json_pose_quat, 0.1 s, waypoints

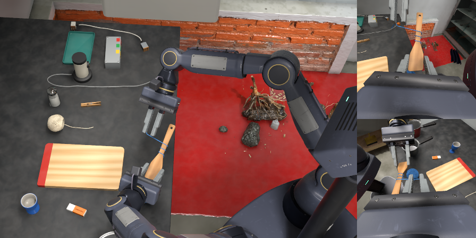R 493 157 1032, -38 66 -65, 87 50 0, 16. L 399 210 980, 44 -77 -47, -86 -50 1, 39. Camera -174 599 2309, 42 -35 -83, -59 -80 3
{"right": {"position": [0.493, 0.157, 1.032], "rotation": [0.365, -0.453, -0.786, -0.211], "gripper": 0.016}, "left": {"position": [0.399, 0.210, 0.980], "rotation": [0.259, 0.743, -0.426, 0.445], "gripper": 0.039}}

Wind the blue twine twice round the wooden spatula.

{"right": {"position": [0.514, 0.113, 1.054], "rotation": [0.360, -0.451, -0.791, -0.207]}, "left": {"position": [0.399, 0.212, 0.979], "rotation": [0.259, 0.743, -0.425, 0.447], "gripper": 0.029}}
